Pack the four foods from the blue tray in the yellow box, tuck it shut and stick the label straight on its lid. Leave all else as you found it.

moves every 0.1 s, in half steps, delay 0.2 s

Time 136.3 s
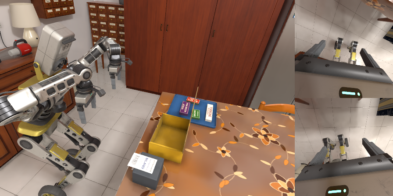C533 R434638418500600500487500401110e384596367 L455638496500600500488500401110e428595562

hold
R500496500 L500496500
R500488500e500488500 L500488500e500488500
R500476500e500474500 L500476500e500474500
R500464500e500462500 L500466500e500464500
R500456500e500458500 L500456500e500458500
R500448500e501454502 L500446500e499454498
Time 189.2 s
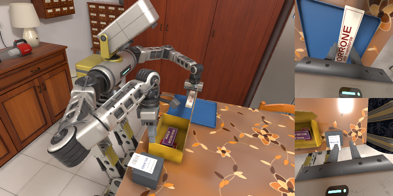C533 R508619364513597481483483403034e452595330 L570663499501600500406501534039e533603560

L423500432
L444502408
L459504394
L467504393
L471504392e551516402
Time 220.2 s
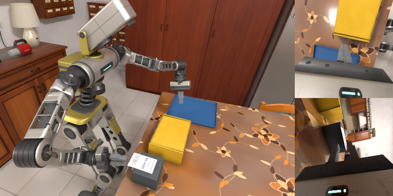C533 R483672380600500492500400500028e416616341 L554649466512591460409526533000e516625547

R526500498e498504500
R520500497e496504501
R510500500e498502500
Re500500500
hold
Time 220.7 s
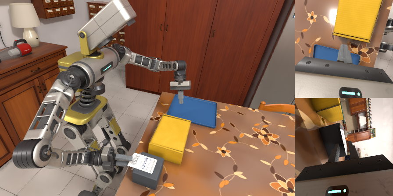C533 R489672379600500492500400500028e416617341 L554649466511591460409526533000e516625547

R500500500500498500472
hold
hold
hold
hold
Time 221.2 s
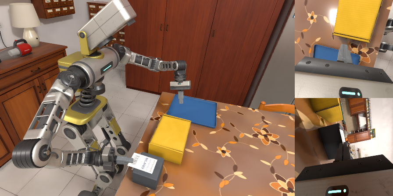C533 R489672379600499493499400500000e415617341 L553649466512591460409526533000e516625547

hold
R486498503
R474486510e469492499
R464460521501500504500e446478498
R476432528
R508428541501500504500
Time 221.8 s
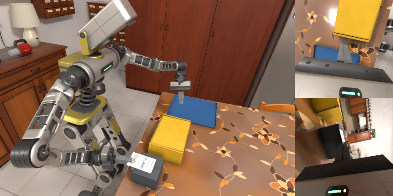C533 R486670381600500493500400500000e409614341 L554649466511591460409526533000e516625547

R540440556503500503500
R563466568503500503500
R575490575501500504500
R578502579501500504500
R578504579501500504500e605564537 L501502496
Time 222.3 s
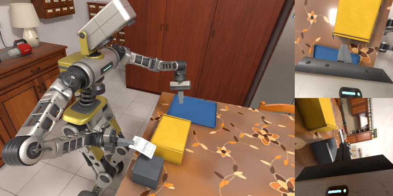C533 R494655395600504492504400498000e417619342 L554649466512591460409526533000e516625547

R577504577501500504500e605554546 L500506473509498494500
R579502576501500504500e599548553 L500512447520494487500
R579502576501500504500e592542559 L501516424525490482500
R575502575503500503500e584534563 L501516418528488481500
R562502564503500503500 L501516424527490482500
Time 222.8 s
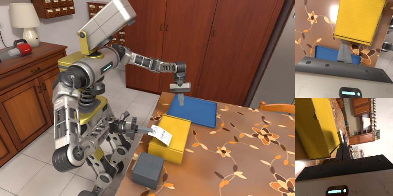C533 R515656416599507492507400498000e445634355 L554651458518593469410528533000e520625535

R545502545501500504500 L500512436523492482500
R524500523 L500506463514494489500
R508500508
L500500500
hold
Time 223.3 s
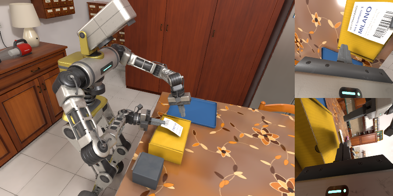C533 R528657428599510492510401497000e455638365 L554654442533594489412535532000e524622516

hold
hold
R498500499
L498500500
hold
hold
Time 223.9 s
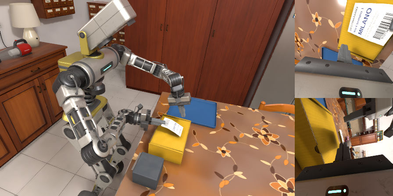C533 R528657428599510492510401497000e455638364 L554654442533594489412535532000e523622517

hold
R499522502501500506500 L495512481
R497542503504502509500 L488524456
R498542500504502509500 L480536431
R500530500501500506500 L478544421500502500500
R500516500501500504500e502498501 L484550438
